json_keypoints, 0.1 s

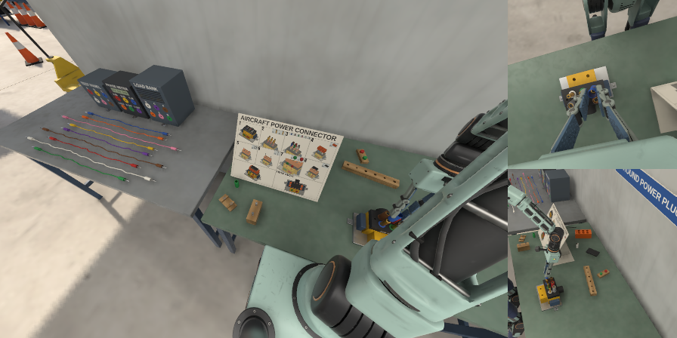R 334 -211 185, -26 1 -96, -1 100 1, 19. Base. Camera -11 159 698, 55 20 -81, 33 -94 0
{"arm": {"points": [366.1, -212.1, 300.3, 334.4, -230.8, 184.4, 334.2, -191.6, 184.8]}, "base": [0.0, 0.0, 0.000]}

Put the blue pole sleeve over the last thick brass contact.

{"arm": {"points": [365.7, -211.2, 294.4, 334.4, -228.0, 178.6, 334.2, -194.4, 178.6]}, "base": [-0.1, -0.2, 0.000]}
